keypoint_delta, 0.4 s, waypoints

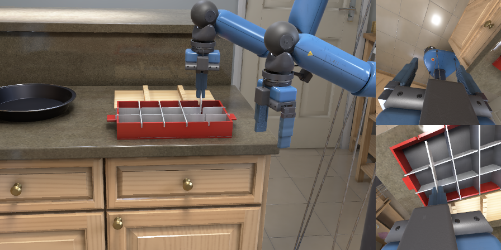R 51 415 1376, 0 100 0, -100 0 0, 2. L 210 421 1083, 0 100 0, -37 0 93, 94. Base. Camera 507, 1 35 94, 100 -3 0

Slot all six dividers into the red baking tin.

R510501478495501502505501498 L500500500 B500500500
